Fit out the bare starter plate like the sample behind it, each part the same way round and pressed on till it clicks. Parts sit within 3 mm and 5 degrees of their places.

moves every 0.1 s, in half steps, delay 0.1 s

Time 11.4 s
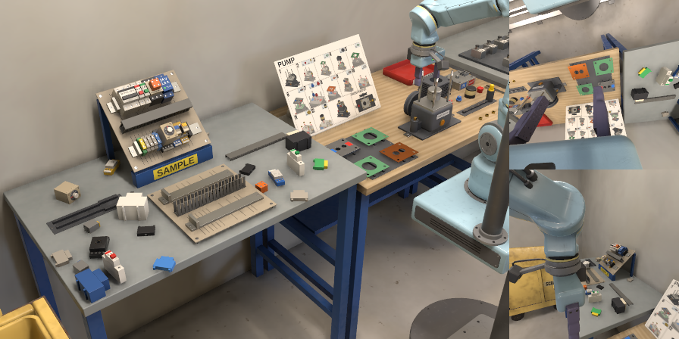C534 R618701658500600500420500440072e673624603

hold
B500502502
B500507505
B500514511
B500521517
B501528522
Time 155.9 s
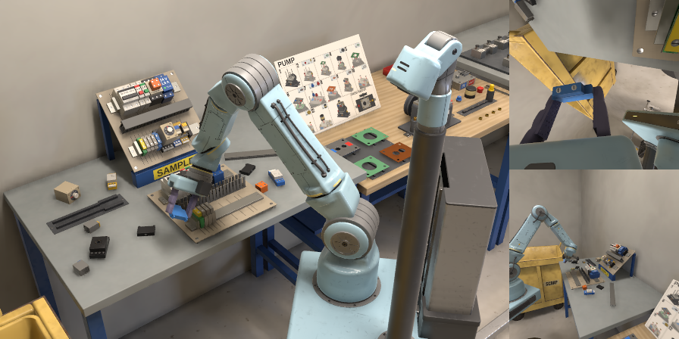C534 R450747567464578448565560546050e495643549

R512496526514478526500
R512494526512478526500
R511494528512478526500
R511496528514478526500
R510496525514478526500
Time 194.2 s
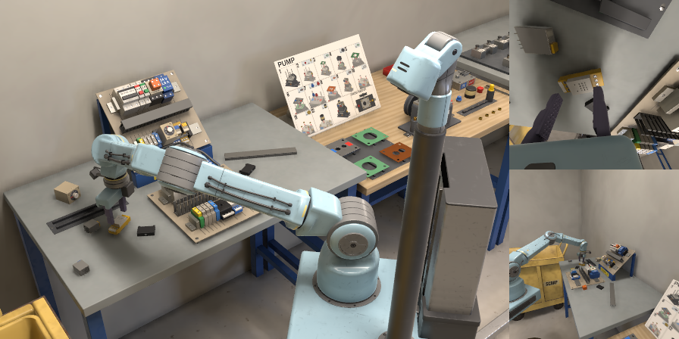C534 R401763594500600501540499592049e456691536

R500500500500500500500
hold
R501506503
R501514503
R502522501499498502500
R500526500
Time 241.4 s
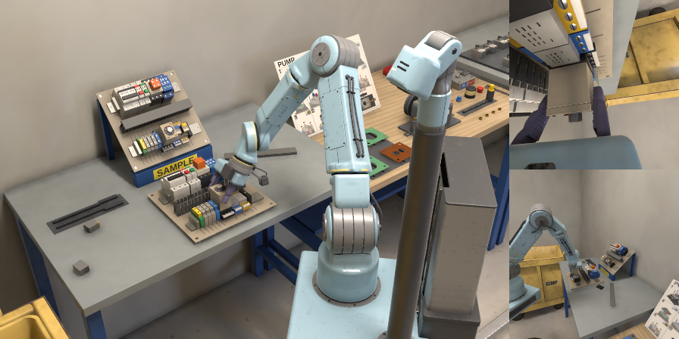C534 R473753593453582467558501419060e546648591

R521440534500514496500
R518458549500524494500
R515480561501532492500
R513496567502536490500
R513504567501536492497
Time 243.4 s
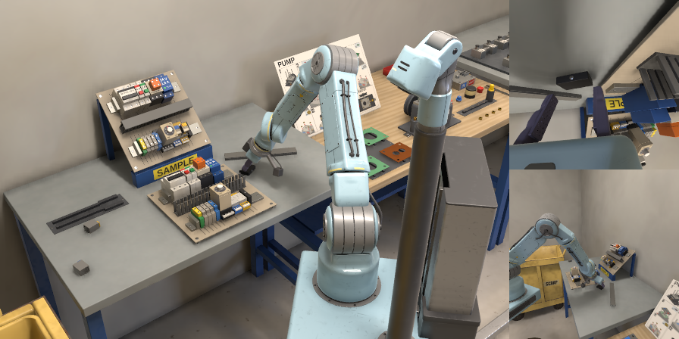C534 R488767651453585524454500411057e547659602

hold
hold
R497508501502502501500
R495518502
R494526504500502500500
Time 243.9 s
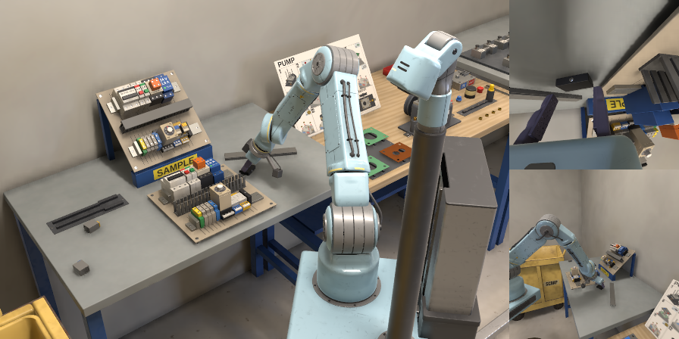C534 R487768652453585526453501412057e548660603

R494526504
R498518506
R502508505
R500502504500502500490
R499502502500502500460
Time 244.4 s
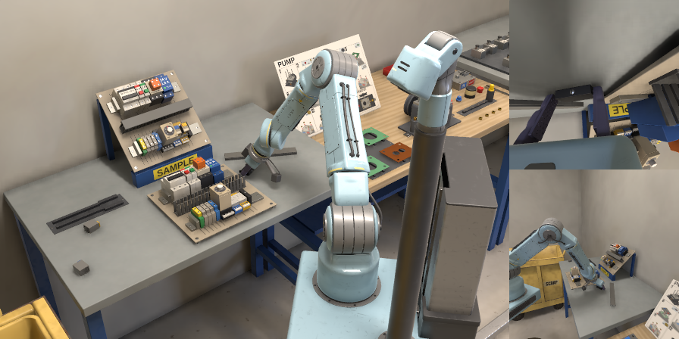C534 R487772653453585526452500412057e548664606

R499502502500500500460
R500502500500500500460
R500502500500500500490
R500502500500500500490
R500498500499500502490
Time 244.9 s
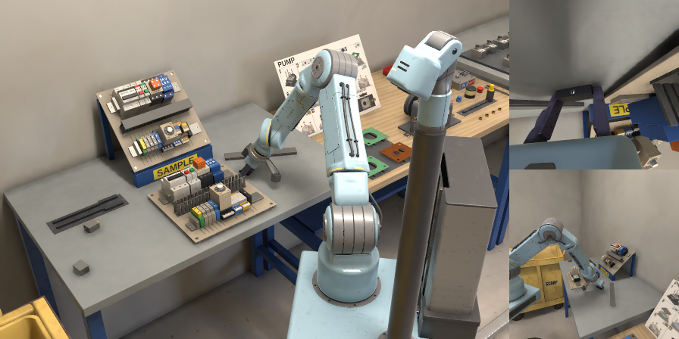C534 R487772653453585526452500412047e548664606

R498480499497502503500
R496462500494504504500
R494462500492506503500
R496474500490508505500
R496474500485512507500e474480479
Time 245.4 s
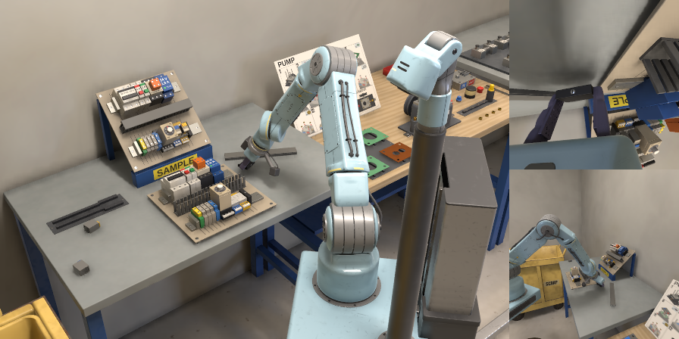C534 R486766653452584524448495414046e547660602

R494468500478518509500e466476477
R488466498475520510500
R489470500473522509500
R490476498470522510500
R488480498471522508500
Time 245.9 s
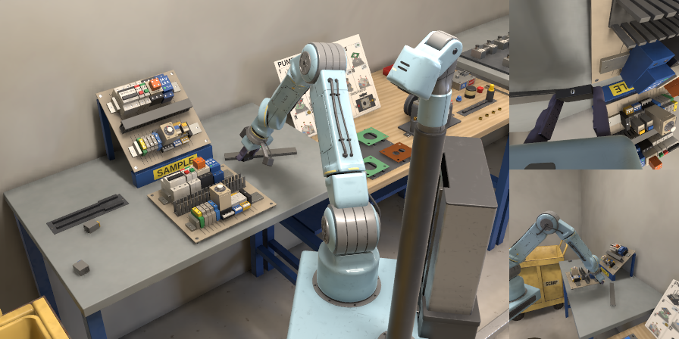C534 R484758653448584514436472429046e540655597

R489484500471522508500
R487488499469522508500
R489492500469522508500
R490494498470522506500
R490496498470522506500
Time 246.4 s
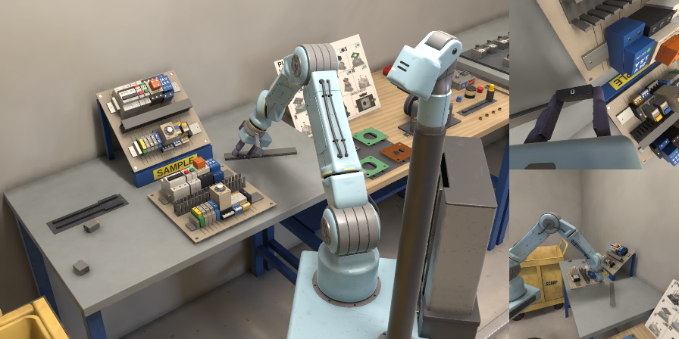C534 R481754652444583501426450455046e535656597

R489498500471520504500
R489500500469520503500
R488498498469520503500
R490498498469522503500
R489498500469522503500
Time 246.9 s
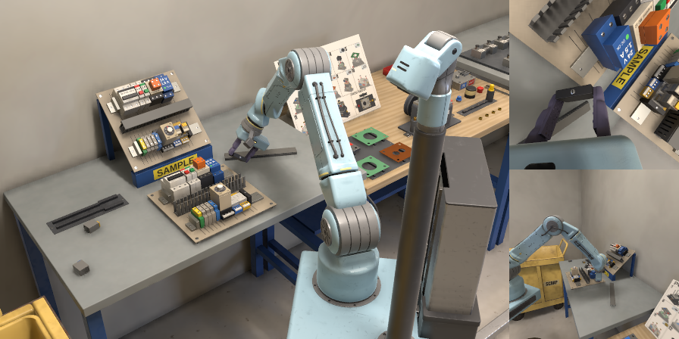C534 R478753652441580489421440487046e531659599

R487498499470520501500
R490496498468518501500
R490496498468520501500
R489498500468520499500
R487498499468518499500
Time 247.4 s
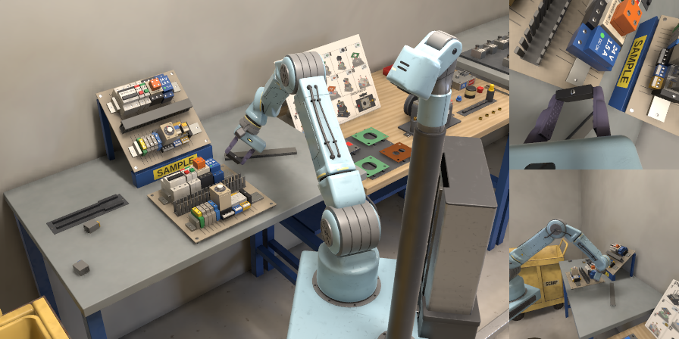C534 R475753652437574478422441521046e528663602

R489498500468518499500
R492500499467518496500
R490500498467518496500
R487504499467518496500
R489506500465518495500
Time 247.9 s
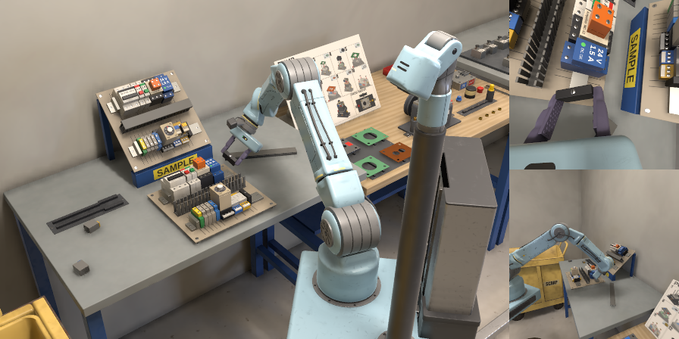C534 R472752651435568467427455551046e525668605

R489508500465516495500
R489510500466516494500
R490514498466516494500
R490518498466514494500
R491522501467514492500
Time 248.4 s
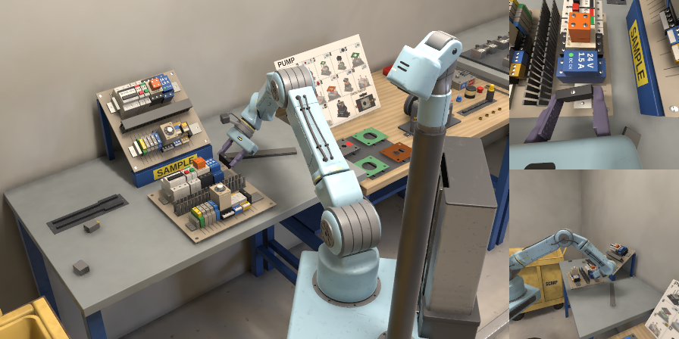C534 R469755651433560456434480573046e522676609

R489524500469514492500
R488530498478510496500
R489534496486506497500
R491524495
hold
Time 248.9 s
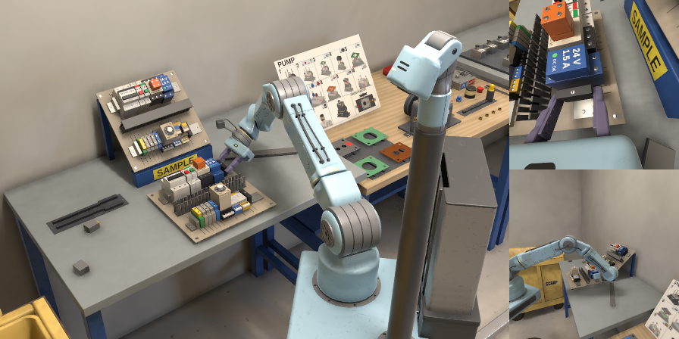C534 R466763650432553450441500581046e519686613

R500500500500500500500
hold
R500500500
R494498493498500499500
R489498489
R490502492497500501500
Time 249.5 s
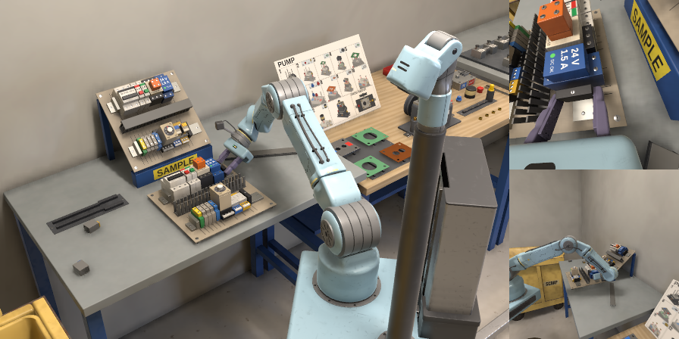C534 R466763650432553450441501581046e518686613

R496508499
R498514499
R496516499
R495520496
R491522495
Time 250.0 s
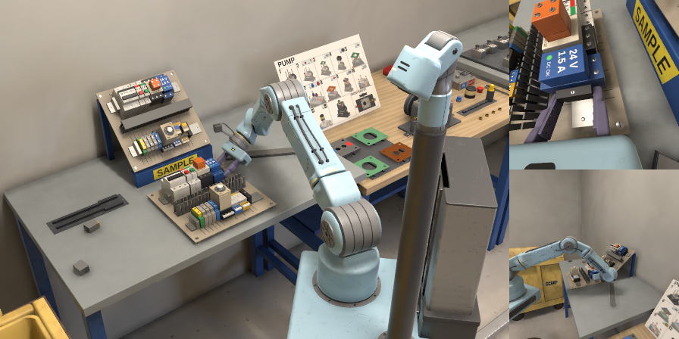C534 R464765649432552449441502581046e518688613

R491524495
R491520495
R494508498
R497496501
R499492502
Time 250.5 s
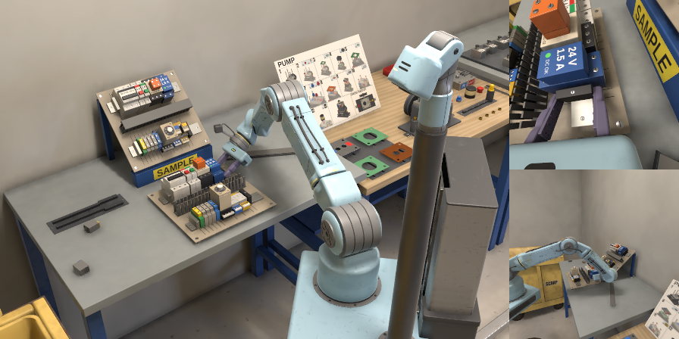C534 R465766649432552449441502581046e518688613

hold
hold
R497492501499500502511
hold
hold
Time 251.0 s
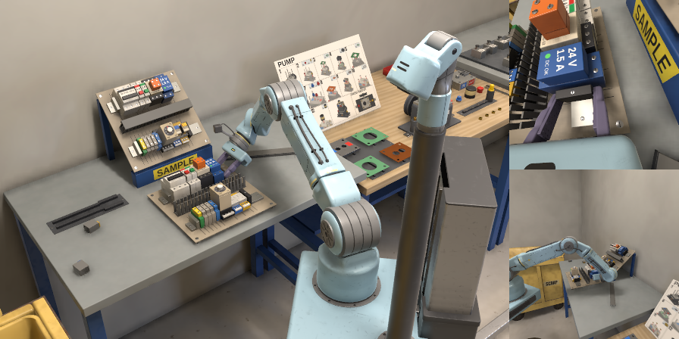C534 R464765649432553449441501581050e518687613

hold
R505490504
R512472513501500498500
R517464522502502494500
R521474523502504488500
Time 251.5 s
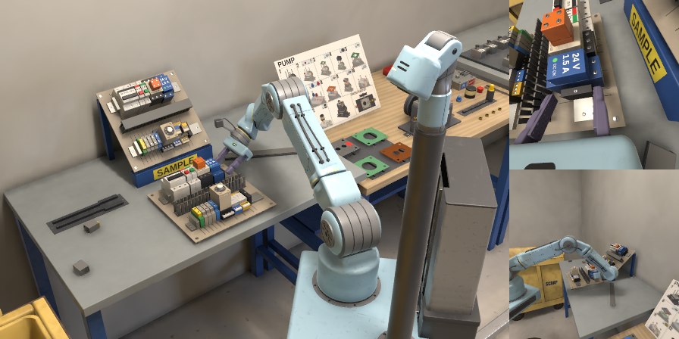C534 R466760651432554450441502581058e519686612

R520484520503504486500
R519490518504504484500
R522496521505506481500
R528498528505508474500
R532500534508510469487
